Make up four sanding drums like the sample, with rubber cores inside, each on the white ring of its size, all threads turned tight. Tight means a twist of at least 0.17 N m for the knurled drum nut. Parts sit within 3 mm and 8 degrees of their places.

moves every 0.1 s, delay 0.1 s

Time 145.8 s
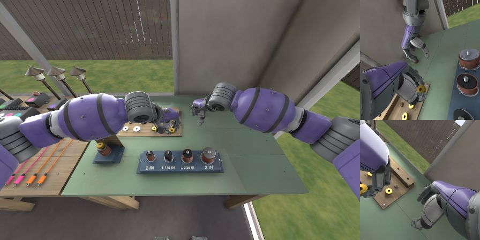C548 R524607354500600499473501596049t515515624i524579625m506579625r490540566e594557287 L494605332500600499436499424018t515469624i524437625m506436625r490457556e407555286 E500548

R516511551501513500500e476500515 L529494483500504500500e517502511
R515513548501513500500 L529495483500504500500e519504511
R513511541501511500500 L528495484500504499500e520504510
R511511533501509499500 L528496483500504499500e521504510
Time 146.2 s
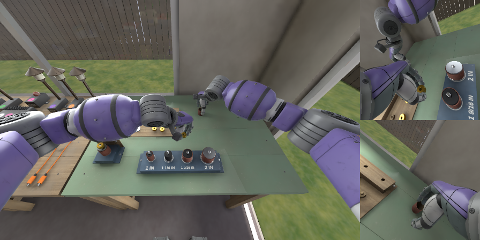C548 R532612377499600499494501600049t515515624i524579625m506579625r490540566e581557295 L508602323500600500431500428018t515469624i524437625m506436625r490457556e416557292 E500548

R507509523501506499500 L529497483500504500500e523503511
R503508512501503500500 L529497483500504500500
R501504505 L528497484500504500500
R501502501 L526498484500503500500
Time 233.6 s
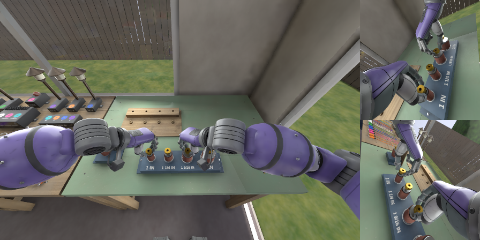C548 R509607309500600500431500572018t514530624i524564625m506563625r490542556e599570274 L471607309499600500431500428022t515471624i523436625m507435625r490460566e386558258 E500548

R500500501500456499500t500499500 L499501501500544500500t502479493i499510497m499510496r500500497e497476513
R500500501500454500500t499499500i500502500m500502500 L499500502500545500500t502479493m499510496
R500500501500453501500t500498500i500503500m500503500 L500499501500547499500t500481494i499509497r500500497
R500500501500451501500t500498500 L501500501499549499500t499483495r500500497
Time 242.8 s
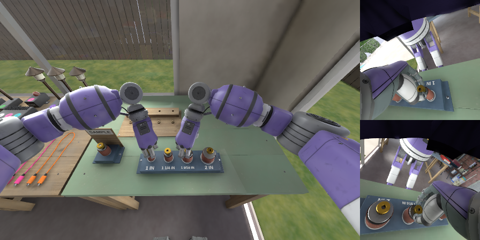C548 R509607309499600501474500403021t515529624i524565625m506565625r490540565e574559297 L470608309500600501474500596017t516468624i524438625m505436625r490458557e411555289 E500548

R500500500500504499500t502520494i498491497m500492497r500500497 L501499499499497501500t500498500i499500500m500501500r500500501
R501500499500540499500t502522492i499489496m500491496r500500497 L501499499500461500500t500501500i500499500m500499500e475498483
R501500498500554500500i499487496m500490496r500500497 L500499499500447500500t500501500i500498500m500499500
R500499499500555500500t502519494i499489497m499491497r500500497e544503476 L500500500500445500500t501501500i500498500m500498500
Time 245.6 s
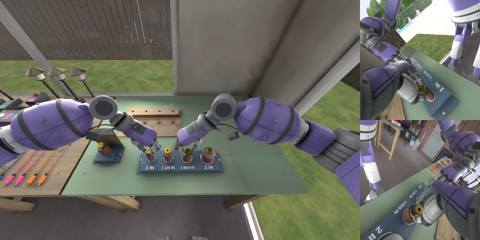C548 R509608309500600501409500458026t515526624i524568625m506567625r490540561e593561285 L470608309500600500409500541017t516469624i524437625m506437625r490457556e395556274 E500548

R500500500500445500500r500500504 L501501500500556500500t499490497i499504499m500503499
R500500499500445499500t500503500i500497500m500498500r500501503 L501501500500556500500t499491497m500502499
R500500500500446499500t500505500i500495500m500495500r500500502 L500501500499555501500m500502500e537497531
R500500500500452499500t500502500i500498500m500498500r500500501e463487519 L500501500499548501500t499494498i500503499m500501500e530487527
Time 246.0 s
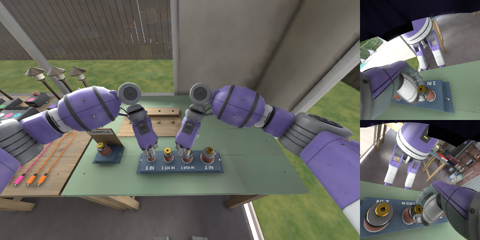C548 R509607309499600501460500408024t515527624i524566625m506567625r490540565e580560294 L470608309501600501459500591018t516469624i523437625m506437625r490457556e406557285 E500548

R501500500500491499500t501506498i499498499m500498499r500500499 L501501499500509501500t500498500i500501500m500501500
R501501499500533499500t501513496i499495498m500495497r500500497e525502490 L500500499500468501500t500501501i500499500m500500499e479497487
R500501499500552499500t502519494i498491497m499491496 L500500499500449500500t500501500m500499499
R500500500500555500500t503520493i499490497m499491496r500500497 L500500500500445500500t500501500i500498500m500498500
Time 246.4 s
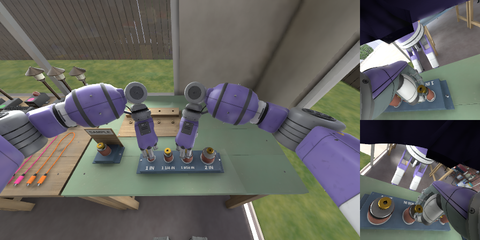C548 R509608309500600501455500411018t514531623i524564625m506564624r490540564e576558296 L470608309500600500455500589021t515471625i524436625m506436625r490457556e409554288 E500548

R500500500500556501500t503520493m500491497r500500497e543503473 L500500500500445500500t501502500i500498500m500497501e464497465
R500500499500555501500t503520493i499490497m500490497 L500500499500445500500t501502500m500498501
R500500499500553501500i498490497r500500497 L499500499500446499500m500499500
R500500499500553501500t503518494i498491498m500491497e525506474 L499500499500446499500
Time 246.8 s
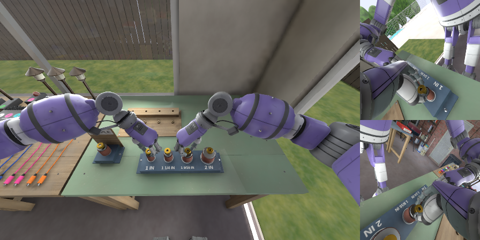C548 R509608309501600501404501473016t514532623i524563624m506563624r490540561e594560285 L470608309499600500404499527025t516473625i524433625m506433625r490457556e394553274 E500548

R499500499500550501500t503517495i498492498m500493497r500501497e513521474 L499500499500449499500r500501504
R499500500500548501500t503515495i499493498e503529476 L500500499500452499500t499500500i500499500m500499500r500502506e488501477
R500500501500548500500t503514496i499495498m500494498r500501498 L501500499500454500500t499498500i500502500m500501500r500502509e496517480
R500500501500549500500t503512496m500495498r500501498 L501500500500452500500t500493498i500503499m500502499e504531483
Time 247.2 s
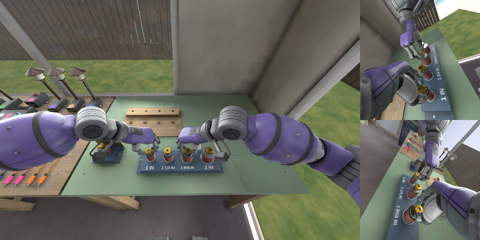C548 R509608309500600500416500554017t514531624i524563625m506563625r490541557e600569273 L470608309499600499415499447026t515473624i524433625m506433625r490459562e386554260 E500548

R499499501500534501500t501507498i499497499m500497499r500501499 L500500501501465500500t500496500i500504500m500503500r500501504
R499500501500497500500t500501500i500499500m500499500r500500501 L500500501501502500500t500494499i500502500m500502500
R500500501500464499500t500499500i500501500m500501500 L500500500500536500500t501486496i499506498m500505498r500500498e495477509
R501500501500454499500t500499500i500501500m500502500r500499501 L499501501500546500500t502477492i498510497m500509496r500500497
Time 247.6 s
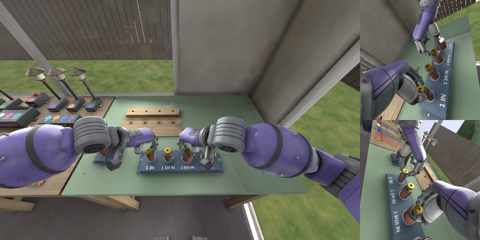C548 R509608309500600501417500556020t515529624i524564625m506564625r490542557e600569273 L471608309499600500417499444019t515469624i524436625m506435625r490460565e386555259 E500548

R500500500500454500500t500499500i500502500m500502500 L499500502500546499500t502481493i498509497e505489519
R500501500499451500500t499499500i500502500m500502500 L500499501499550499500t501482494i499510497r500500497
R500501501499447499500 L501499501499554500500i499509497r500500497
R500500501500445500500 L501499500500556500500t500484494
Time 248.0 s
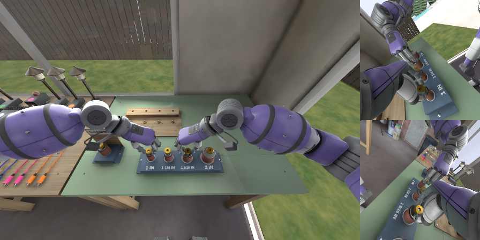C548 R509607309500600501400500497023t514528624i524566625m507566625r490541558e600564278 L470608309499600500400499503017t516468624i524437625m506436624r490460562e388552266 E500548

R500499500499443500500t500499500m500501500r500499503 L501499500500557499500t500484495i498508498m499507498r500499497
R500499500499444499500i500501500r500499505 L501499500499556500500t500485495e535503537
R500500500500445499500t501501500m500499500r500499508 L501499500499556500500r500499497
R500500500500445499500t501504500i500497500m500496500r500500506 L501499500499556500500t499486496i499507498m500506498
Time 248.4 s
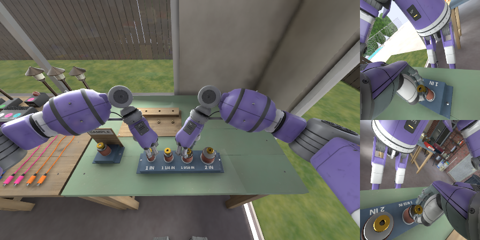C548 R509607310499600501436500423025t514527624i524567625m507567625r490540561e586562290 L470608309500600501435500576017t516468624i523437625m505436625r490459559e401556281 E500548

R500500499500445499500e458486523 L502499499500556500500t499488497m501505498r500499498e536491531
R500500499500478499500t501500500e484485512 L501499499500523501500t500494498i500503499m500502499r500499500e514486515
R500500500500522499500t501505499i499500500m500498499 L501499499500478501500t500500499i500499500m499500500r500500501
R501500499500548500500t501514496i499496499m499494498r500500497 L501499499500452500500t500501500m499499500
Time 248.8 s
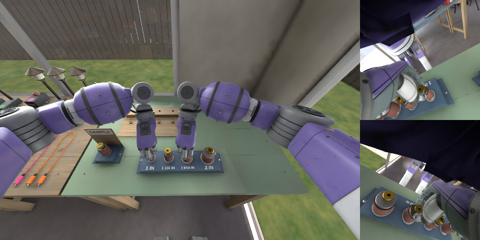C548 R509608309500600501479501402021t515529624i524564625m507564625r490540566e572557298 L471608309500600501478499598018t516469624i524437625m506436625r490458557e413553291 E500548

R501500499500555500500t502522493i498492497m499491496e544506477 L500500499499446500500t500501500i500498500m500498500r500501501e464499471
R501500500500557500500t502519494r500500497 L499500500499444500500t501501500i500498500m500497500
R500500500500556501500i499492498r500500497 L500499500500445499500m500499500
R500499500500556501500t502517495r500500497 L500499499501446499500
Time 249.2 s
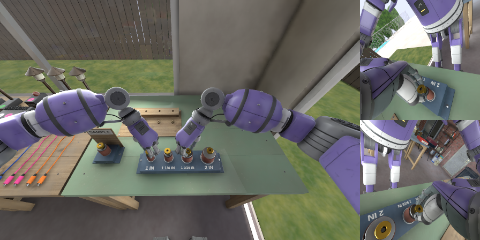C548 R509608309501600501410501457017t515531624i523564624m506563625r490540562e593560286 L470608309499600500409499542023t516472624i524434625m505433625r490459558e395552276 E500548

R500499499500555501500t502516495m500492497r500500497 L500500499500446500500e473490466
R499500499500550502500i499493498r500500497e518514475 L500500499500449499500
R499500500500547502500t501514495i499494498m500493497e507527475 L500500500500452499500e486505473
R500499500500547500500t501512497i499495499m500494498r500501497 L501500499500454500500t499501501i500504500m501502501r500501508e495521476
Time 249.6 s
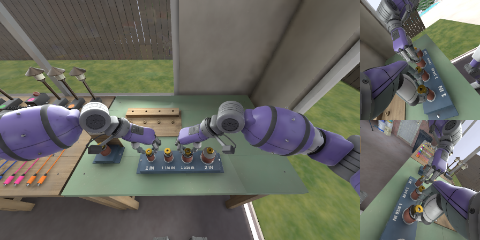C548 R509608309500600500405500532017t515531624i524563625m506563625r490540559e601565275 L470608309499600499406499467024t516472624i524433625m505434625r490459558e386551263 E500548

R499500500500549500500t501511497i499496499m500495498 L500500499501452500500t499498500i500502500m501500500e502532478
R499499501500544501500t501508498i499497499m500496499r500501499 L500500500501457500500t500489497i499505498m501504498r500500504
R500499501500510500500t501503499i500499499m500498499r500499501 L500500501500490500500t502478493i499509497m500509496r500499498
R500500501500471499500t501500500i500501500m500500499 L500500501500529500500t502477492i498511497m500511496r500500497e496483507
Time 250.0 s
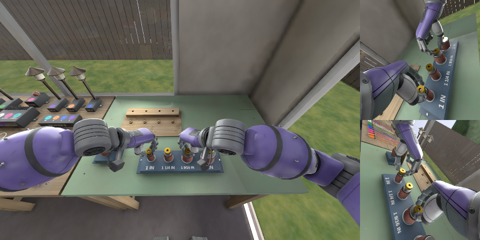C548 R509607309499600500435499576018t514530624i523564625m506563625r490541557e598573273 L471608309500600500434499425019t515470624i523437624m506435624r490460565e387560257 E500548

R500500501500454499500t500499500i500501500m500501500 L499501501500546500500m500511496r500500497e496474514
R501500501500453500500t500499500i500502500m500502500 L499500501500547500500r500500497
R501500500500451500500t499499499i500502500m500503500 L499500501500548500500t501480493i499509497
R500501500499448500500i500502500 L500500501500552499500t500482494m499509497r500499497
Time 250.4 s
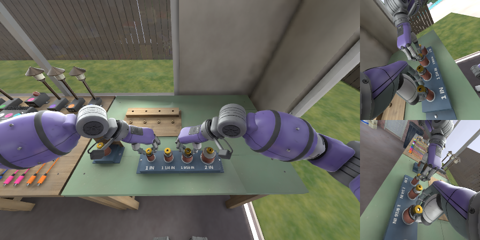C548 R509607309500600501401500511022t515528624i524566625m506566625r490540558e600563278 L470608309499600500401499488017t517468624i523437625m507436624r490459560e388553265 E500548

R499500501499446500500t500499500r500500501 L501500501499555499500t499484495i499508498m499508498
R499500500499445499500t500498500r500500504 L501500501499556500500t499485495i499506498m499507498r500499497
R500500500500444499500 L501500500500556500500t498486496e535504538
R500500500500443500500t500499500m500501500r500500504 L501500500500558500500t498488496i499505498m500506497r500499498
